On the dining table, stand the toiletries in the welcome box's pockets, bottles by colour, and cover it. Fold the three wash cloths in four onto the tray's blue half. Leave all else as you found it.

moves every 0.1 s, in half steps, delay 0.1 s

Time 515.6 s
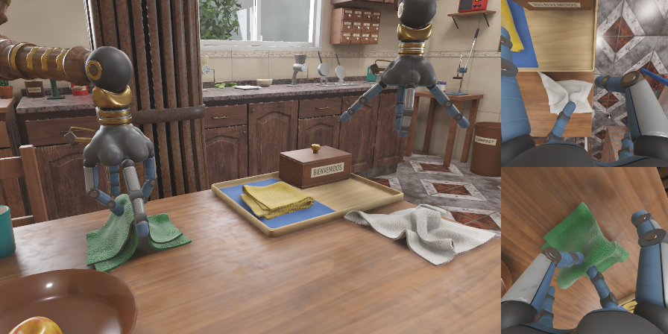C518 R436572418500600500584500553007t500485675i616500677m500512674r384500677e342487462 L601542475499600500527500596061t500541679i646500658m500460679r354500657e596418565

R507450514500502500500m500491495e504502499
R508450517e503498490
R516452519500502500500e503492474
R523458523e510494472
R532470527
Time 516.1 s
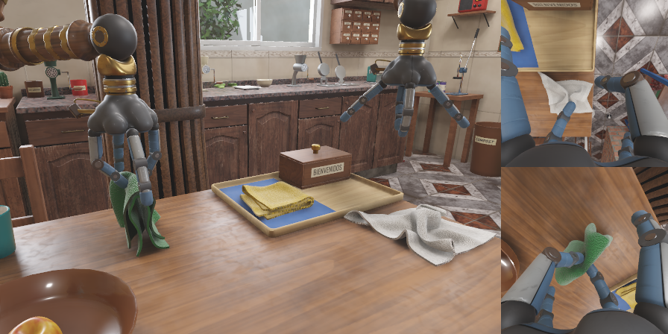C518 R439558422500600500585500552007t500485676i616500677m500512674r384500677e341486459 L601542475499600500527500596061t500541679i646500658m500460679r354500657e596418565

R541482532502502501500
R548490536
R550498536500502500500i499500500
R551500534e549522517
R549500534499502498500e550522522
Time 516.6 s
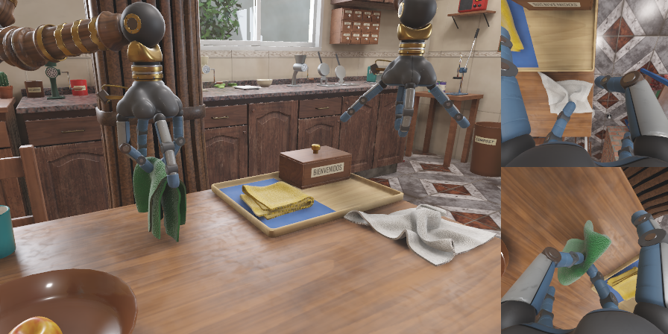C518 R451554431500600500586500551007t500485676i616500677m500511674r384500677e351489459 L601542474499600500527500596061t500541679i646500658m500460679r354500657e596418565

R548500536e550520522
R548500536
R545500533
R540498527500502500500
R531498523
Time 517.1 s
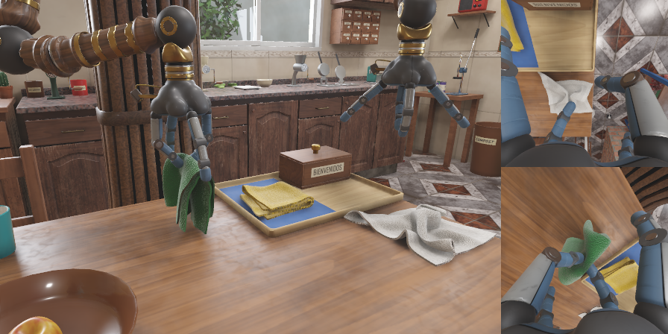C518 R467554441500600500587500550007t500485676i615500677m500511674r384500677e366495465 L601542474499600500527500596061t500541679i646500658m500460679r354500657e596418565

R521500516
R510500509
R501498504
hold
hold
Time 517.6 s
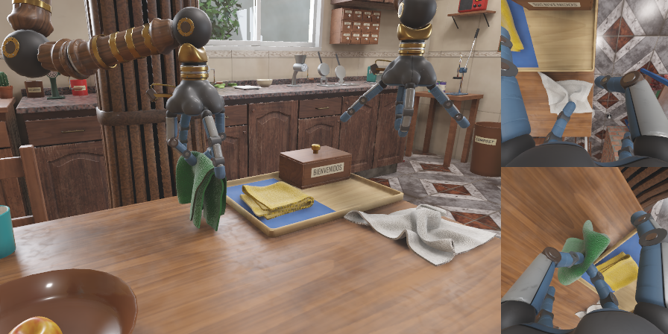C518 R471554443500600500587500549007t500485676i615500677m500511674r384500677e370496467 L601542474499600500527500596061t500541679i646500658m500460679r354500657e596418565

hold
hold
hold
hold
hold
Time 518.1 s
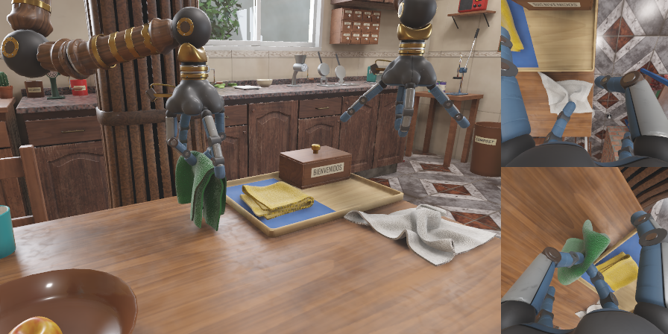C518 R471554443500600500587500549007t500485676i615500677m500511674r384500677e370496467 L601542474499600500527500596061t500541679i646500658m500460679r354500657e596418565

hold
hold
hold
hold
hold
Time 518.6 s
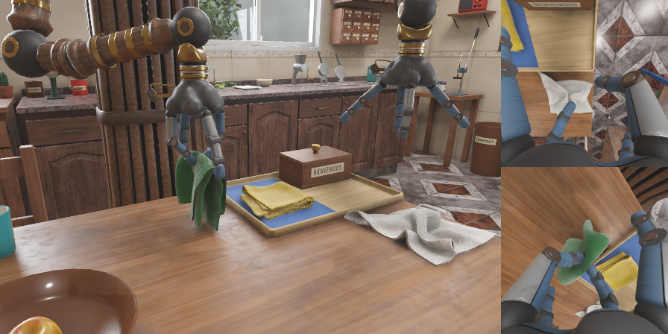C518 R471554443500600500587500549007t500485676i615500677m500511674r384500677e370496467 L601542474499600500527500596061t500541679i646500658m500460679r354500657e596418565

hold
hold
hold
hold
hold
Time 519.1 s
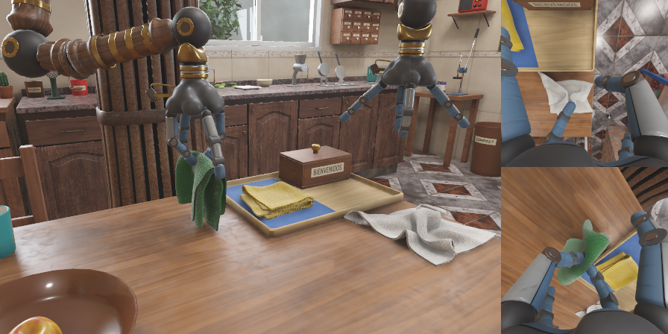C518 R471554443500600500587500549007t500485676i615500677m500511674r384500677e370496467 L601542474499600500527500596061t500541679i646500658m500460679r354500657e596418565

hold
hold
hold
hold
hold
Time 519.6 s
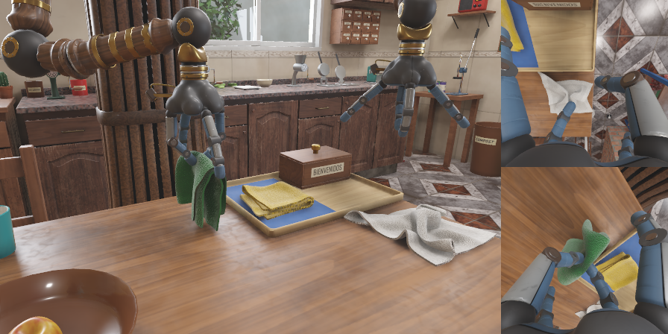C518 R471554443500600500587500549007t500485676i615500677m500511674r384500677e370496467 L601542474499600500527500596061t500541679i646500658m500460679r354500657e596418565

hold
hold
hold
hold
hold
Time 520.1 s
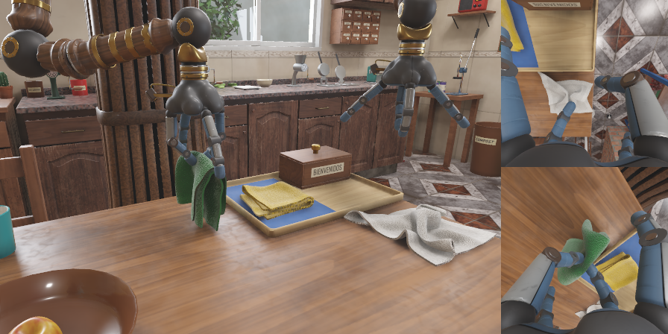C518 R471554443500600500587500549007t500485676i615500677m500511674r384500677e370496467 L601542474499600500527500596061t500541679i646500658m500460679r354500657e596418565

hold
hold
hold
R501500502e511504513
R507502506
R516504510
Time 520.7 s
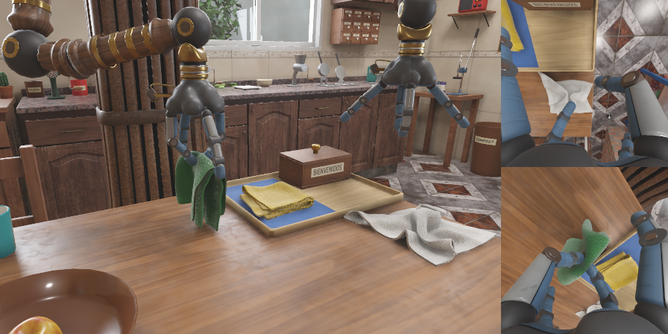C518 R472554444500600500587500549007t500485676i615500677m500511674r384500677e370496468 L601542474499600500527500596061t500541679i646500658m500460679r354500657e596418565

R521506514
R528508518
R532508519
R534506521498502499500
R534504521e550510555
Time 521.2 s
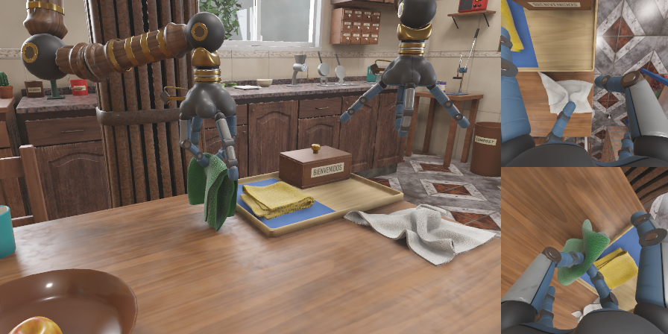C518 R479556447500600500587500549007t500485676i615500677m500511674r384500677e378498473 L601542474499600500527500596061t500541679i646500658m500460679r354500657e596418565

R536504522
R536502522
R534502521
R533502523
R533502523
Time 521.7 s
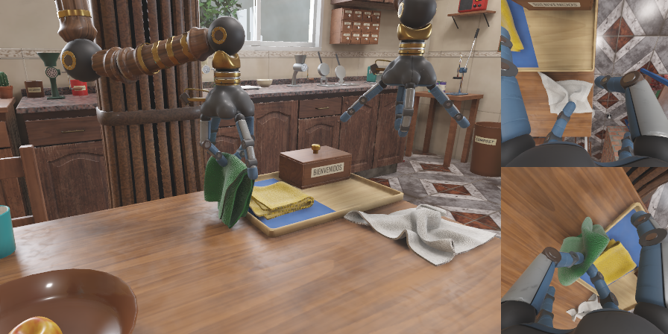C518 R489558453500600501587500549007t500485676i615500677m501511674r384500677e393500492 L601542474499600500527500596061t500541679i646500658m500460679r354500657e596418565

R534500521
R534502519
R532504519
R530506518
R526510517
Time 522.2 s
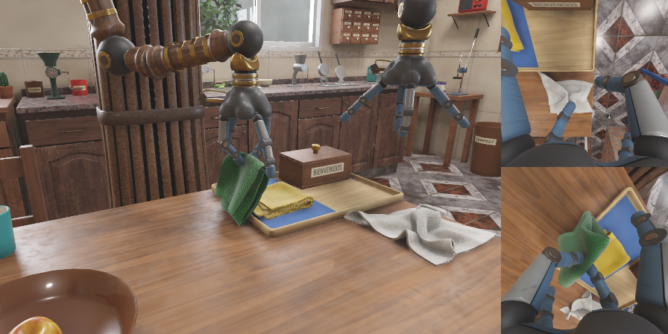C518 R500559459500600500587500549007t500485676i615500677m501511674r384500677e408497509 L601542474499600500527500596061t500541679i646500658m500460679r354500657e596418564

R524512517
R524514517
R523514514
R523514514e523492506
R519514513
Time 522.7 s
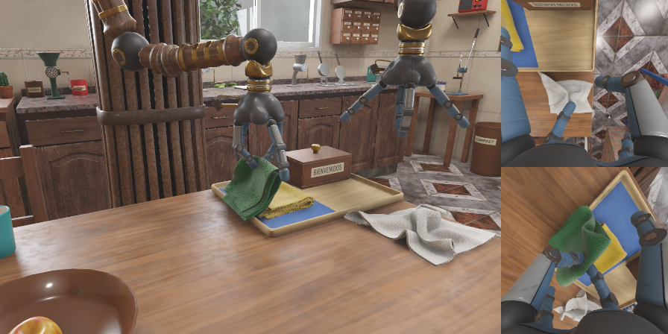C518 R507563463500600500587500549007t500485676i615500677m501511674r384500677e416494514 L601542474499600500527500596061t500541679i646500658m500460679r354500657e596418564

R519514513
R519514513
R519514513
R519514513
R519512515
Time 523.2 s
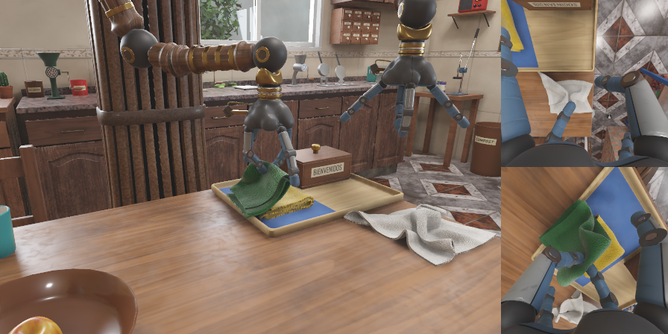C518 R514568467500600500587500549007t500485676i615500677m501511674r384500677e423491516 L601542474499600500527500596061t500541679i646500658m500460679r354500657e596418564

R515512512
R516512510
R516512510
R515512512
R517510513
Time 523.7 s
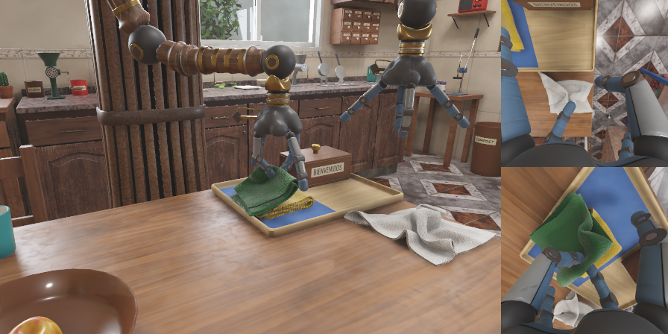C518 R519572470500600500587500549007t500485676i615500677m501511674r384500677e427489517 L601542474499600500527500596061t500541679i646500658m500460679r354500657e596418564

R517510513
R516510510
R516508510
R513506512
R514506510
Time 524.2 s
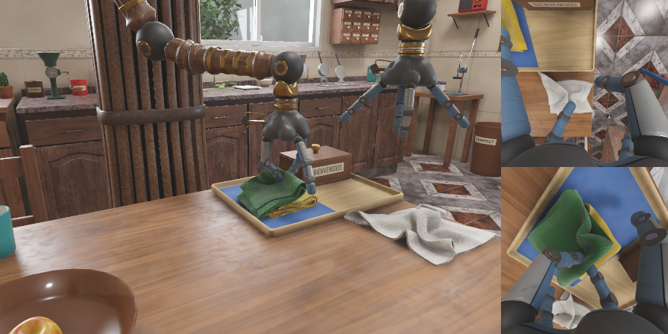C518 R525575473500600500587500549007t500485676i615500677m501511674r384500677e432487518 L601542474499600500527500596061t500541679i646500658m500460679r354500657e596418564

R512506507
R510504509
R506502508
R503502505
hold
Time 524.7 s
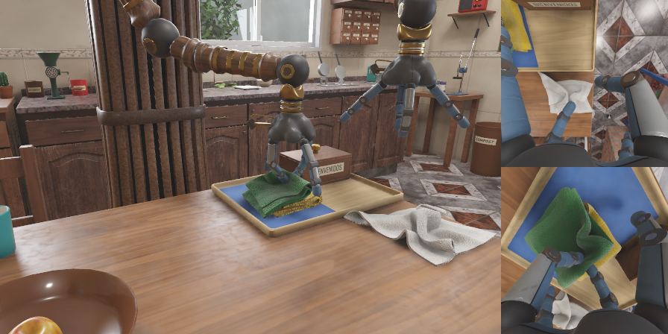C518 R528577475500600500587500549007t500485676i615500677m501511674r384500677e436485519 L601542474499600500527500596061t500541679i646500658m500460679r354500657e596418564

R498498501501500498500
hold
hold
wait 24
R498500499
R498504501
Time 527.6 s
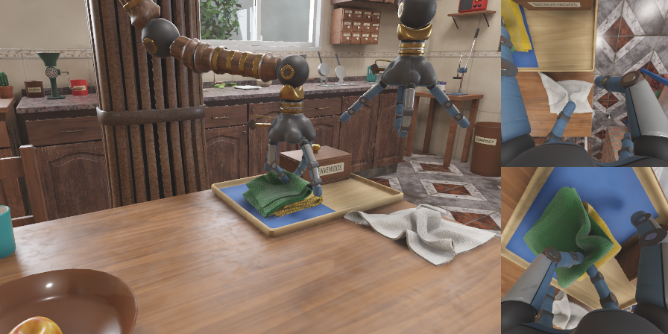C518 R529577475501600500587500549007t500485676i615500677m501511674r384500677e435485519 L601542474499600500527500596061t500541679i646500658m500460679r354500657e596418564

R498508501
R498508501500500500500
R498508501
R498508501
R496510501500500500500
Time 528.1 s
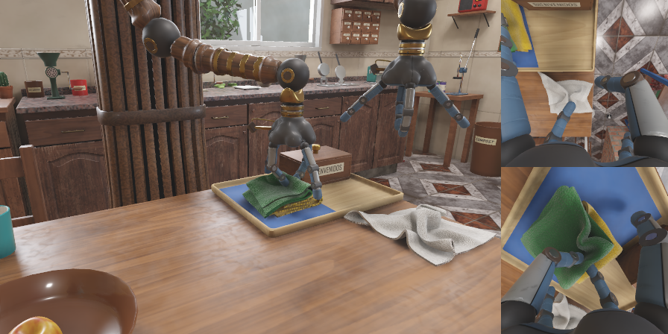C518 R529580475500600500587500549007t500485676i615500677m501511674r384500677e436485518 L601542474499600500527500596061t500541679i646500658m500460679r354500657e596418564

R496510499
R494508498t500506497
R492506500
R488506497e498504491
R487504494t500506497e496504491
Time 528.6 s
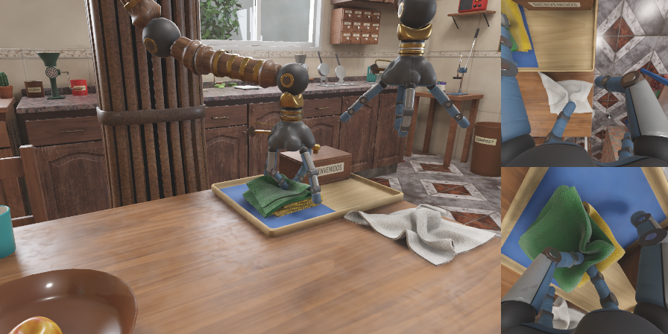C518 R528582475500600500587500549007t500485675i615500677m501512674r384500677e436485518 L601542474499600500527500596061t500541679i646500658m500460679r354500657e596418564

R487502494e498502493
R486500496
R488500497
hold
R492502498
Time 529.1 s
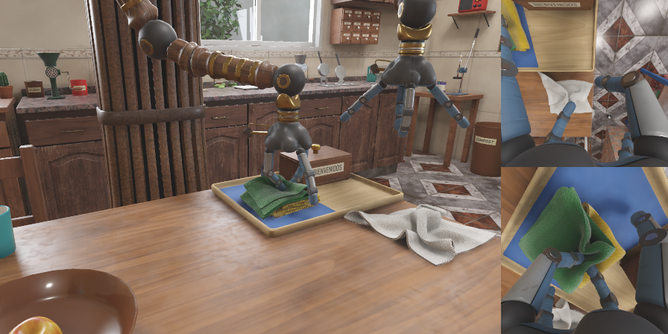C518 R526582474500600500587500549007t500486675i615500677m501512674r384500677e434486517 L601542474499600500527500596061t500541679i646500658m500460679r354500657e596418564

hold
R494500498
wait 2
Ri503500499m499492496r498500499
R496498501t500500499i512500494m499499499r488500494
R498496501t500492502i522500488m499509503r481500490
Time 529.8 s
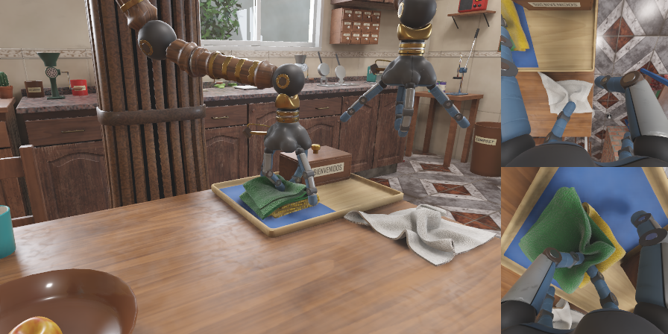C518 R526582474500600500587500549007t500486676i616500676m500512675r384500676e433486517 L601542474499600500527500596061t500541679i646500658m500460679r354500657e596418564

R499494502t500492503i522500487m500511504r477500486
R501492502t500487504i516500489m500516504r481500487
R501490502i512500491m500510503r487500490
R501488502t500487503m500508501
R503490503m500502500
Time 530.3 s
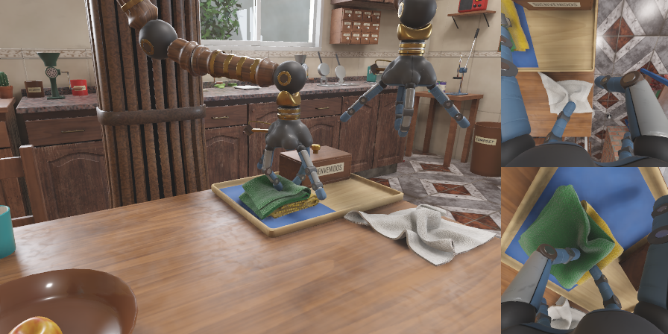C518 R527581474500600500587500549034t500473679i643500660m500527679r356500659e434486517 L601542474499600500527500596061t500541679i646500658m500460679r354500657e596418564

R505492505t500489501m500504500
R505492505t500494500m500502500
R503494505t500493500m500505500
R501496502t500498499
R501498502t500500499m500505500
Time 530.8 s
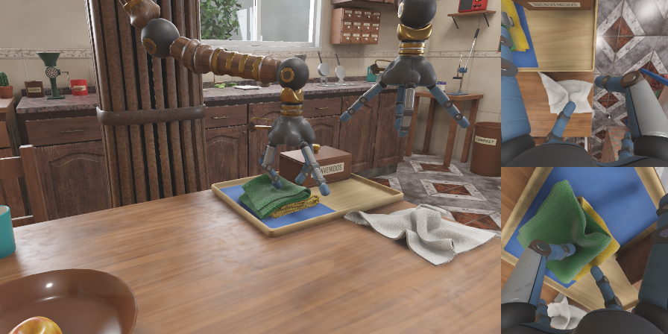C518 R528579475500600500587500549051t500461680i646500658m500532679r354500658e435485518 L601542474499600500527500596061t500541679i646500658m500460679r354500657e596418564

R501498502t500502499m500504500
Rt500502500
R499498502t500501500m500503500
R499494504
R499488502t500499500m500501500
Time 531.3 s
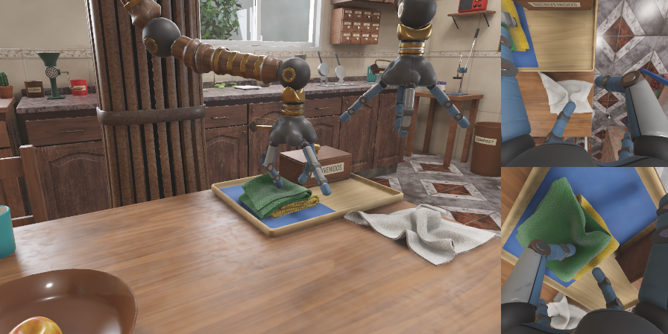C518 R529579475500600500587500549055t500463679i646500658m500537679r354500658e436484518 L601542474499600500527500596061t500541679i646500658m500460679r354500657e596418564

R499482502
R499476502
R500468500
R501466498t500498500m500502500
R500466494t500497500m500503500
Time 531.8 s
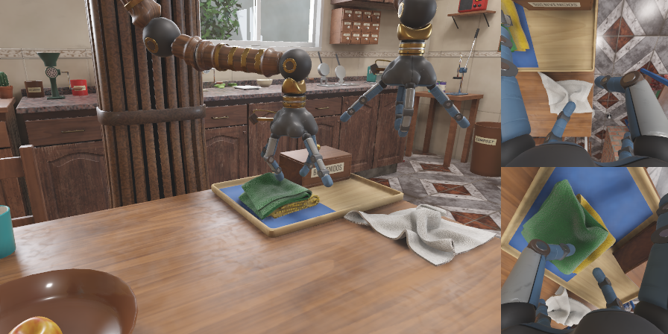C518 R530572475500600500587500549056t500462679i646500658m500538679r354500658e436484520 L601542474499600500527500596061t500541679i646500658m500460679r354500657e596418564

R497466489
R494468476499506502500
R492474467499510502500e514496487
R490482460500512500500
R487488455500514500500
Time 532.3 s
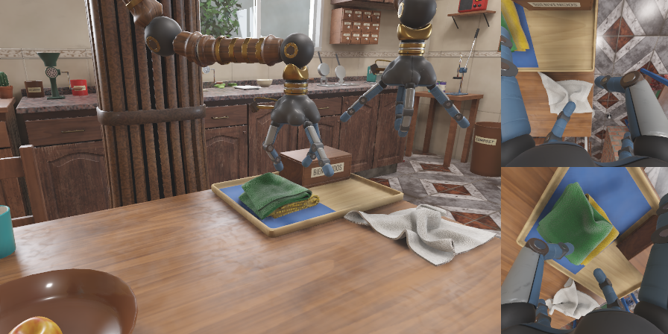C518 R529564468500600500590500543062t500459679i646500658m500541679r354500658e438484518 L601542474499600500527500596061t500541679i646500658m500460679r354500657e596418564

R487488455500514500500
R487488455500512500500
R487490455500512500500
R487490455498512499500
R489490462498512499500
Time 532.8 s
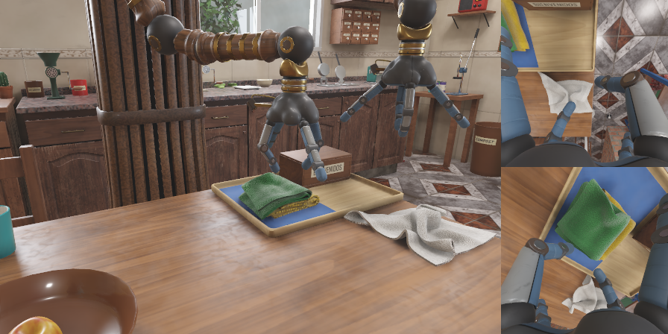C518 R526562455500600500595500532062t500459679i646500658m500541679r354500658e441483515 L601542474499600500527500596061t500541679i646500658m500460679r354500657e596418565

R492490469500510500500
R492492477500506500500
R493496486500504500500
hold
R496498499
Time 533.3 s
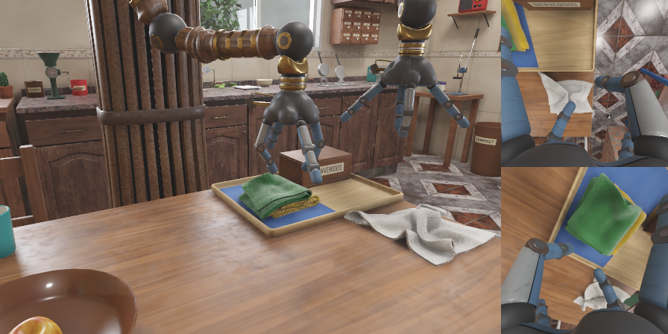C518 R525560449499600500597500526062t500459679i646500658m500541679r354500658e443482513 L601542474499600500527500596061t500541679i646500658m500460679r354500657e596418565

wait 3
R496498499 L496498499
R492498498 L492498498 B500502501
R488498497 L489498495 B500503502
R488498497500502500500 L489498493 B501504502
R487498494 L486498490 B501505502
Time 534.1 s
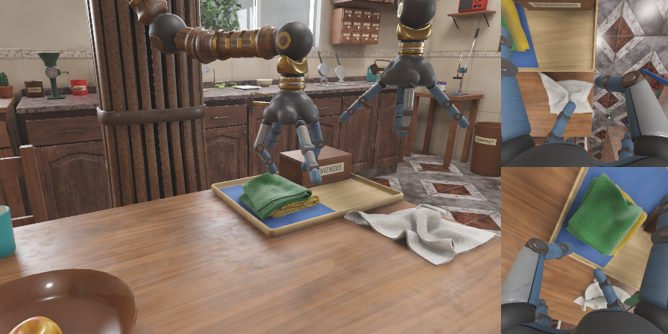C518 R525560449499600500596500526062t500459679i646500658m500541679r354500658e443482514 L600542475499600500527500596061t500541679i646500658m500460679r354500657e597419565

R482500491 L483498487500502500500 B500506503
R480500490500502500500 L481498486 B500507504
R476498489 L479496486 B501508504
R474498489 L476496483501502498500 B501509504
R473500486500502500500e486510490 L474498480 B501510505
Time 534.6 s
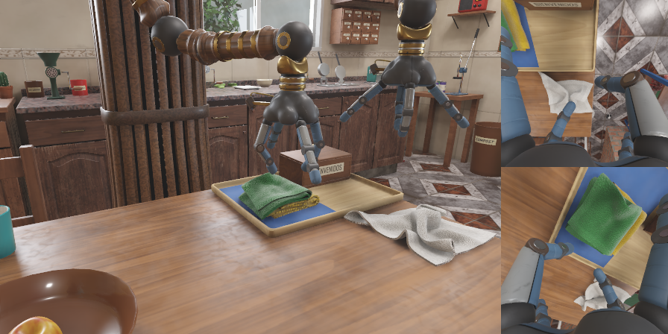C518 R525560449499600500597500526062t500459679i646500658m500541679r354500658e444484515 L600542474500600500527500596061t500541679i646500658m500460679r354500657e601420565

R471498485 L471498479500502500500 B501511506
R468498482500502500500 L469498476498504501500e500504477 B501511506
R466498482500504500500 L468498476 B501512506
R464498481 L466498475500502500500 B502513506
R462500482500502500500 L465498472500502500500 B502514507
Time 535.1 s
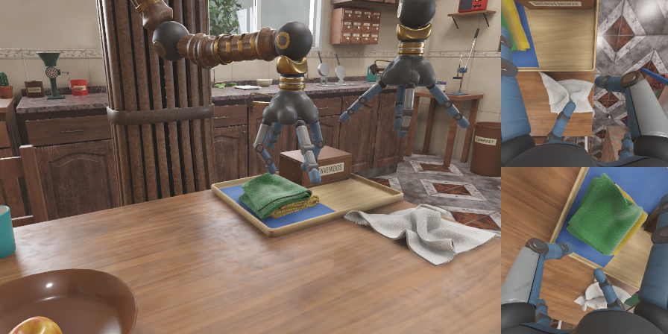C518 R525560449500600500597500526062t500459679i646500658m500541679r354500658e444487516 L600542474499600499527501596061t500541679i646500658m500460679r354500657e605421566

R460500479500502500500 L465498470500504500500 B501514508
R459498478500504500500 L463498471 B501515508
R456498479 L461498471500502500500 B501516507
R459498478500504500500 L458498467500504500500e498504461 B502516508
R457500477499504502500 L458498467 B502516508
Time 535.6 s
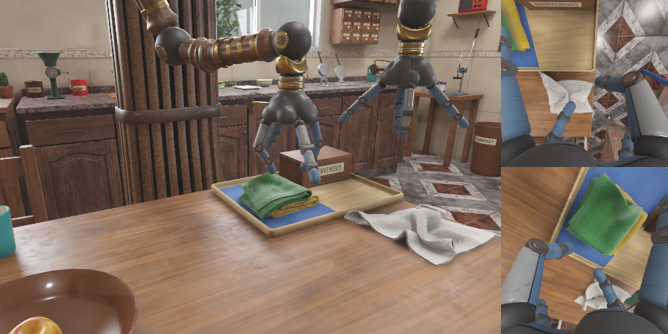C518 R524560449500600500597500526062t500459679i646500658m500541679r354500658e445491518 L600542474499600500527500596061t500541679i646500658m500460679r354500657e611423566

R455500476e476512483 L459498467500504500500 B502516508
R456500476500504500500 L459498466 B501516508
R456498476 L458496468498504499500 B501517509
R453498476500504500500 L456496469 B502517509
R455498479 L458498469500504500500 B502517508
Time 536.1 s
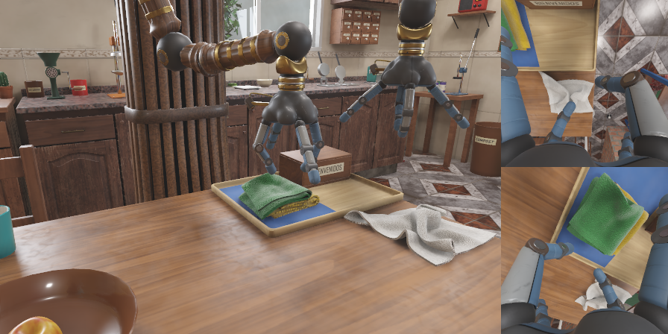C518 R524560449500600500597500526062t500459679i646500658m500541679r354500658e446495518 L600542474499600500527500596061t500541679i646500658m500460679r354500657e618425566

R455500477502504501500 L460500465e494506455 B501516508
R456500476 L460498465500504500500e494504455 B501516508
R455500478500504500500 L459498469e492508460 B502516509
R455500478 L459498468500504500500 B502516508
R456500480500502500500 L460498471 B501516508
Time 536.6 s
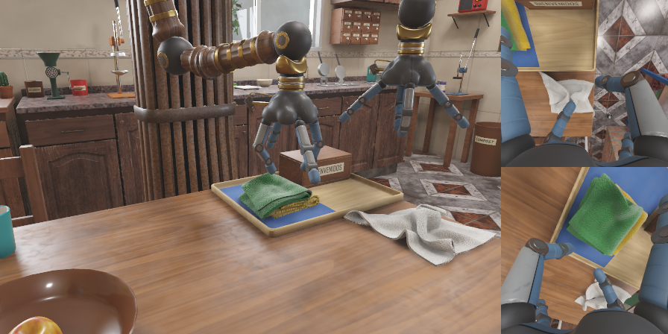C518 R524560449500600500597500525062t500459679i646500658m500541679r354500658e446497518 L600542474499600500527500596061t500541679i646500658m500460679r354500657e624427565

R458500480500504500500 L462498471500502500500 B501515508
R460498481 L464498472498504499500 B502514507
R462498481502502501500 L464498471 B502514507
R462498481502502501500 L466498472500502500500e492504464 B501513507
R464498482499504502500 L469498477500502500500e492502464 B501512506
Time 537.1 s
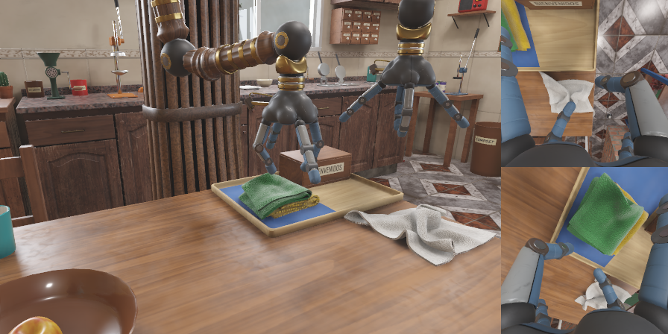C518 R524560449500600500597500526062t500459679i646500658m500541679r354500658e449499520 L600542474500600500527501596061t500541679i646500658m500460679r354500657e628430565

R467498485 L470498480500502500500 B501512506
R469500486500502500500 L470498480500502500500 B501511506
R471500487 L474498481500504500500 B501510505
R474498485500502500500 L477498483 B501509504
R477498487 L479498483 B501508504
